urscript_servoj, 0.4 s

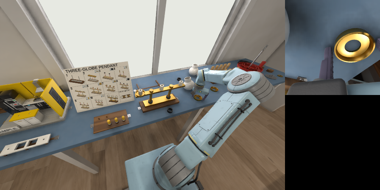R joints 78 48 48 89 -59 72 10, 430 -428 877, 0 0 -100, -76 -64 0, 71. Torso joints 437. Base. Camera 18 159 1429, 69 -23 -69, -32 -95 0
servoj([1.3558, 0.8420, 0.8393, 1.5486, -1.0319, 1.2518, 0.1824])
rq_move(3)
set_torso([0.437])
set_base([0.000, 0.000, 0.0000])

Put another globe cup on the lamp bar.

servoj([1.3597, 0.8444, 0.8353, 1.5537, -1.0316, 1.2427, 0.1839])
